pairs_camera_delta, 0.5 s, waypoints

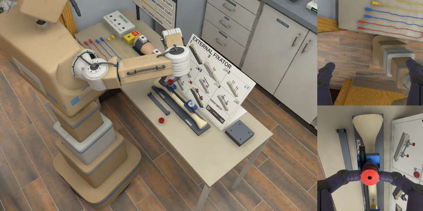R 61 -114 1420, 0 57 82, 85 -43 30, 23, tips 0 -21 129, 0 19 130. L -464 -510 1444, 0 58 82, 76 54 -38, 126, tips 0 75 146, 0 -74 147. Base. Camera 1215, 0 -57 -82

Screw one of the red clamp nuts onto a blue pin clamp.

R: position x=+0 y=+0 z=+0 grip=+10 thumb thumb_x=+0 thumb_y=-6 thumb_z=+1 index index_x=+0 index_y=+5 index_z=+0 | L: position x=+0 y=+0 z=+0 | base forward=+0 left=+0 turn_left=+0.0
